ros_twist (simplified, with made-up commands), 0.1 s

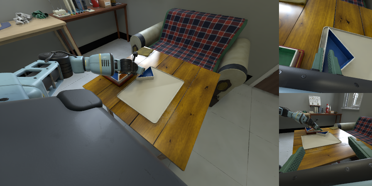R 469 -281 897, 36 93 -7, 91 -33 27, 110. L 680 404 688, 79 2 -61, 4 -100 1, 14. Base. Head 40 52. Camera 218 48 1144, 47 40 -79, 64 -77 0

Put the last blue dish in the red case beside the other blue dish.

right_twist: {linear: {x: 0.000, y: 0.000, z: 0.000}, angular: {x: 0.00, y: 0.00, z: 0.00}}
right_gripper: {position: 0.110}
left_twist: {linear: {x: 0.037, y: 0.006, z: -0.073}, angular: {x: 0.00, y: 0.00, z: 0.00}}
left_gripper: {position: 0.014}
cmd_vel: {linear: {x: 0.000, y: 0.000}, angular: {z: 0.00}}
head: {pan: 0.00, tilt: 0.00}
